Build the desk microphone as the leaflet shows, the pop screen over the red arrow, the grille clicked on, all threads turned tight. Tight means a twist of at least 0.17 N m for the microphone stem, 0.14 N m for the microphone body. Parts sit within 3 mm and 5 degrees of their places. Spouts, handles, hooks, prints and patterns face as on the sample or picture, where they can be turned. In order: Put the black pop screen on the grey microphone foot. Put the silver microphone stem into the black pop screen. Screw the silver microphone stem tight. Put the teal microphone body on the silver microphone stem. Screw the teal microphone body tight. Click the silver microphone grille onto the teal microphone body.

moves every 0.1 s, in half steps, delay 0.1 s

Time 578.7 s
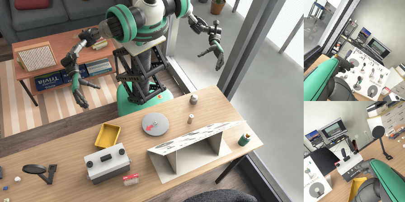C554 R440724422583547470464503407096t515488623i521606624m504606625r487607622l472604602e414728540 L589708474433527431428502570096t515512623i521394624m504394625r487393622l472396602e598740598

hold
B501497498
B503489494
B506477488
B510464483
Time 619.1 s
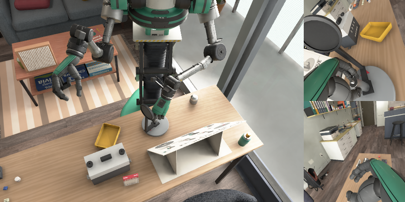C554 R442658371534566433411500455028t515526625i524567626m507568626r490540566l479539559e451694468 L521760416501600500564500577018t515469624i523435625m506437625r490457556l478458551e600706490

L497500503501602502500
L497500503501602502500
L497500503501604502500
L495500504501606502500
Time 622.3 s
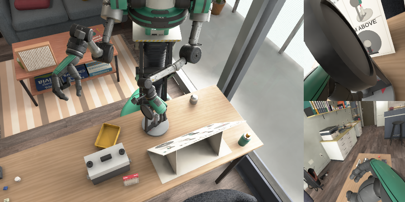C554 R442658371534566433411500455028t515526625i524567626m507568626r490540566l479539559e451694468 L521760414499600499415499553032t515477624i524430625m507430625r490459566l479461560e566709488

L503496501501454497500
Lt500501500
hold
L501498502502500499500
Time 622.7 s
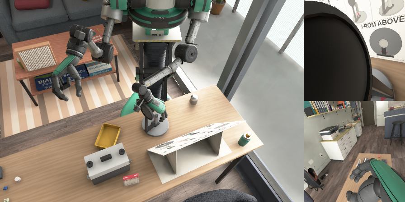C554 R442658371534566433411500455028t515526625i524567626m507568626r490540566l479539559e451694468 L522760414500600499403500526032t515477624i524430625m507430625r490459566l479461560e558701480

hold
hold
Lt500495500i500503500m500504500
hold
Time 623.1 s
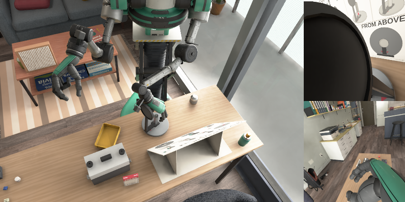C554 R442658371534566433411500455028t515526625i524567626m507568626r490540566l479539559e451694468 L522760414500600500403500526033t515477624i524430625m507430625r490459566l479461560e557700480

Lt500495500i500503500m500504500
Lt500501500i500503501m500504501
Lt500501500i500503501m500504501
Li500504500m500505500
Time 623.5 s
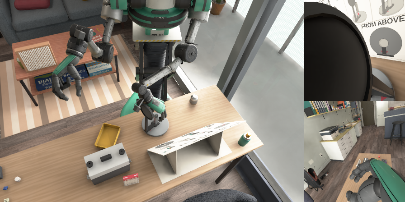C554 R442658371534566433411500455028t515526625i524567626m507568626r490540566l479539559e451694468 L522760414500600500403500526026t515476625i524434626m507435626r490459566l479461560e557700480

Li500506500m500506500
Li500506500m500506500
Li500506500m500501500
Li500506500
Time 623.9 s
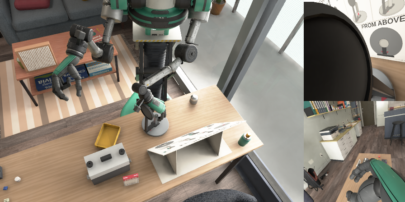C554 R442658371534566433411500455028t515526625i524567626m507568626r490540566l479539559e451694468 L522760414500600500403500526022t515477625i524440626m507440626r490459566l479461560e557700480

Li500506500
Li500506499
Lt500494499i499502499m499504499
Lt501489498i499503498m499506498r500500498l500500498
Lt501485497i498504498m499507497r500500497l501500497
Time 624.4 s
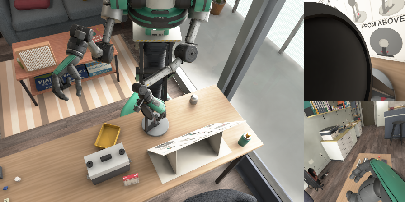C554 R442658371534566433411500455028t515526625i524567626m507568626r490540566l479539559e451694468 L522760414500600500403500526018t515476625i524445626m506440626r490459566l479461560e557700480

Li498506498m500507497
L499498498498522501500t500491498i499504499m500505498r500500497l501499497e530502494
L497496497498564501500r500500497e580506485
L497498499500598500500l500500498
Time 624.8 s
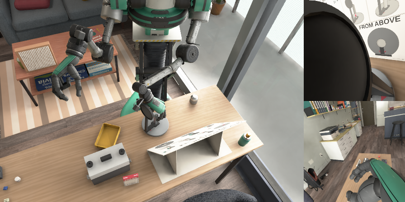C554 R442658371534566433411500455028t515526625i524567626m507568626r490540566l479539559e451694468 L522760414500600499407500536017t515474625i524445626m506440626r490459562l479460556e559701480

L496498502500610500500t500490497m500507497r500500497l500500498e620504492
L497498503500612500500t500488497l500500498
L497498503500612500500t499487497i499504498m500507497r500499497l500499498
L497498503500612500500l500499498
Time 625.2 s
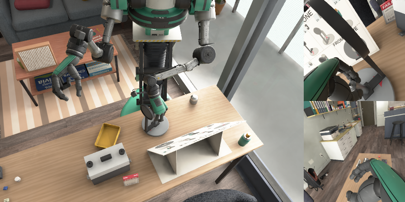C554 R442658371534566433411500455028t515526625i524567626m507568626r490540566l479539559e451694468 L521760414501600500457500590016t517474624i524446626m506441626r490460559l479460553e582701478

L499498503501612502500t497488497
L500498504501612502500r499499499l500499499
L500498506499612503500
L500498506499604503500e549442478
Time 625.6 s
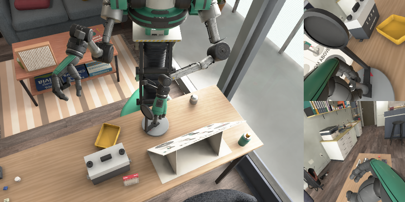C554 R442658371534566433411500455028t515526625i524567626m507568626r490540566l479539559e451694468 L520760415501600501533499594016t516473624i524445625m506440626r490458557l478459552e600696479

L502498504501594502500r500499499
L502498504501584502500
L503498503501578502500
L503498501501576502500
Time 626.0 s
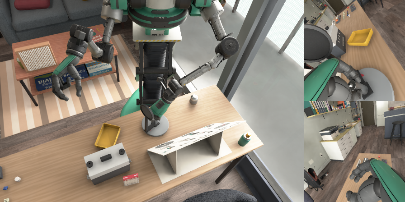C554 R442658371534566433411500455028t515526625i524567626m507568626r490540566l479539559e451694468 L520760416501600500583499556015t515473624i524446625m506439626r490457556l478459551e606685474

L503498501501574502500
L503498501501582502500
L503498501499592503500
L503498501499602503500m499509496
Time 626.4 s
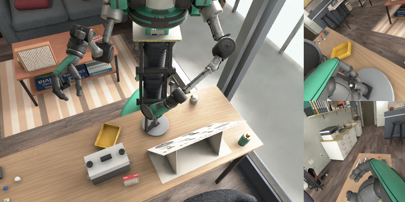C554 R442658371534566433411500455028t515526625i524567626m507568626r490540566l479539559e451694468 L521760416501600500600499504015t515473624i524446625m506439626r490457556l478459551e601683470

L502500499501608502500
L500498500501588502500
L500496500501546502500
L497498499500514500500
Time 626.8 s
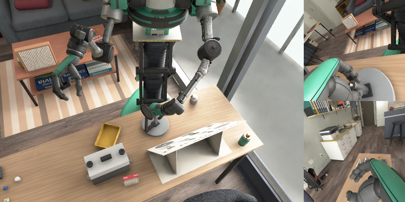C554 R442658371534566433411500455028t515526625i524567626m507568626r490540566l479539559e451694468 L521760416500600500583500444015t516474624i524446625m506440626r490457556l478459551e582684465

L497498499
hold
L498498494500498500500t498494499i499502500m500504499
L499498487500496500500t501500500i500499500m500501500
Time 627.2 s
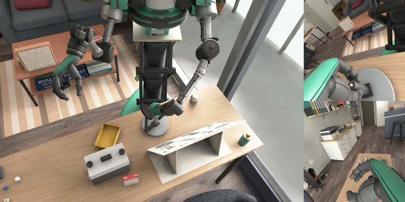C554 R442658371534566433411500455028t515526625i524567626m507568626r490540566l479539559e451694468 L521760416500600500582500442015t516474624i524446625m506440626r490457556l478459551e580683465

L500498485499472498500t500501500m500499500
L501500487499432498500t499502500i500500499m500499499e583506512
L503500492499404498500t499503500i499501499m500498499e617506524
L505500496500396500500t500503500i499501499m500497500
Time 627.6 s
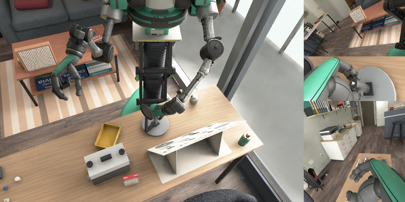C554 R441658372534566433411500455028t515526625i524567626m507568626r490540566l479539559e451694468 L521760415501600500595499469021t516475624i525440626m506438626r490457556l478459551e586684466

L506498498500400500500t499507500i499491499m500491500r500501502l500501502
L504498498498410501500t499504500i498488498r500502506l501502505
L500498500498418501500t499500500i498489498l500501504e544494517
L498498501501422502500t500497500i499494500e525518524
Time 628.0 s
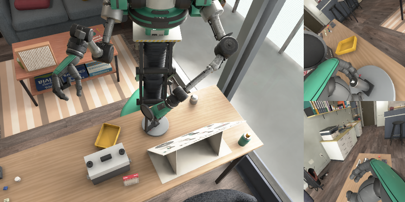C554 R442658371534566433411500455028t515526625i524567626m507568626r490540566l479539559e451694467 L522760414501600500594499534036t515481624i524430625m506430625r490459560l479460555e604683471

L500500500501422502500t500497500i500500501m501500500r500500502l500500502
L502498499500420500500i500503501r500500502
L500498500497412499500r500500502
L499498498497400499500r500500502l500500502
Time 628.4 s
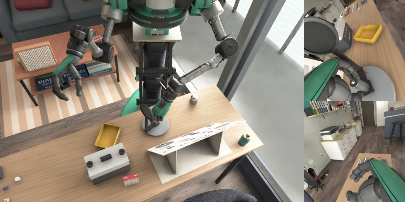C554 R442658371534566433411500455028t515526625i524567626m507568626r490540566l479539559e451694468 L522760415500600501563499578034t515478624i523428625m507429625r490459563l478460557e607688476

L499500498500392500500r500500502
L500500500500388500500e427550512
L501500502501388497500l501500501
L501500502501390497500
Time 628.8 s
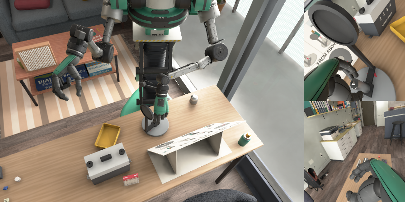C554 R442658371534566433411500455028t515526625i524567626m507568626r490540566l479539559e451694468 L522760415499600500494500600033t515478624i523429625m507429625r490459565l478460559e598699480

L501502502501390497500e389520498
L499502503501388497500
L497502503503388497500e383482483
L496504506506390498500e391452466
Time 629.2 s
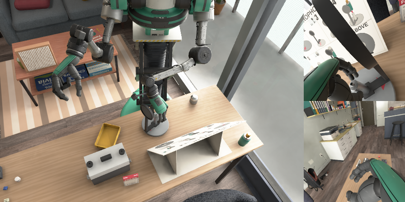C554 R442658371534566433411500455028t515526625i524567626m507568626r490540566l479539559e451694468 L521760414499600499426500567033t515478625i523429625m507429625r490459566l479460559e577704480

L497500503503418497500e422448467
L499496503501458497500
hold
hold
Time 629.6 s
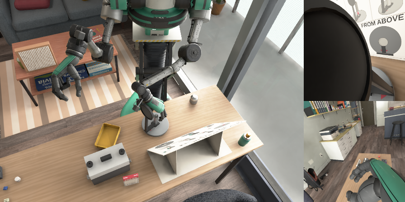C554 R442658371534566433411500455028t515526625i524567626m507568626r490540566l479539559e451694468 L521760415500600500403500525033t515478625i523429625m507429625r490459566l479460559e561696475

hold
L500500500
hold
hold
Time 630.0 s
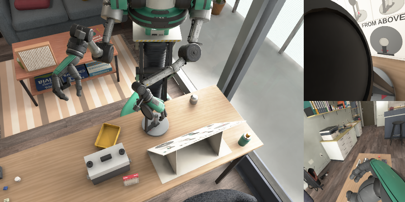C554 R442658371534566433411500455028t515526625i524567626m507568626r490540566l479539559e451694468 L521760415500600500403500526033t515478625i523429625m507429625r490459566l479460559e561696475

L500500500
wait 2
Lt500499500m500501500
Lt500495500i501505500m500505500
Lm500505500
Lt500495500i500505500m500506500
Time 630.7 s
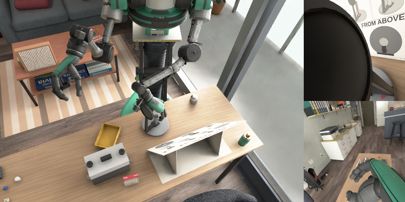C554 R442658371534566433411500455028t515526625i524567626m507568626r490540566l479539559e451694468 L521760415500600500403500526028t515475625i524432625m507432626r490459566l479460559e561696475

Lt499495500i500505500m500506500
Lt499498500i500505500m500506500
Lt500501500i500505500m500501500
hold
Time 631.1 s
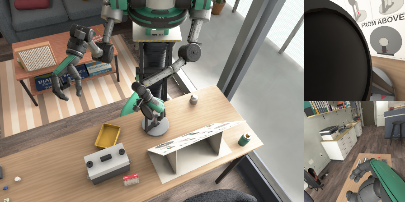C554 R442658371534566433411500455028t515526625i524567626m507568626r490540566l479539559e451694468 L521760415500600500403500526020t515473625i524438626m507437626r490459566l479460559e561696475

Lt500493498i499502499m499504498
Lt501487497i499503499m499506498r500500498l500500498
Lt500488498r500500497
L500500500500528500500t501490498m500505498l501500497e534500493
L500498500498568501500r500500497
L503498501499598503500t500492498m500506498r500500497l501499498
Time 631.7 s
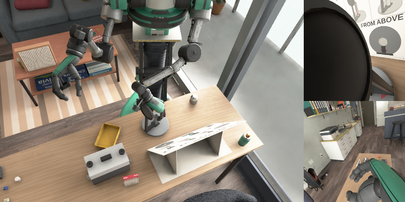C554 R442658371534566433411500455028t515526625i524567626m507568626r490540566l479539559e451694468 L521760415500600500405500532018t515471625i524438626m506437626r490459563l479460557e563696474

L502498499501610502500t500490497i499505498l500500498
L502498499500612500500t499489497m500507498r500500497l500500498e612482494
L502498499498612501500t499487496i499505498l500500498
L502498499498610501500r500499497l500499498e602462497
